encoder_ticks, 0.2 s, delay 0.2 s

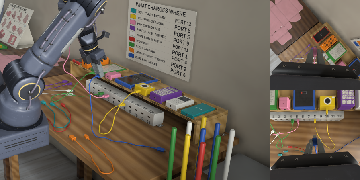R joints 7 30 43 114 -65 53 69, 452 -73 210, 38 2 -93, 8 -100 1, 16. L joints -10 26 -16 70 -29 67 46, 580 351 342, 27 26 -93, 70 -71 0, 12. Torso joints 540. Base. Camera -403 -1260 696, 62 70 -35, 76 -65 5
2126,2392,2539,3350,1303,2652,2831,16,1929,2348,1868,2841,1719,2815,2573,12,540,0,0,2048

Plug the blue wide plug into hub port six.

2013,2589,2439,3267,1143,2635,3010,0,1929,2348,1868,2840,1719,2817,2572,0,539,0,0,2048
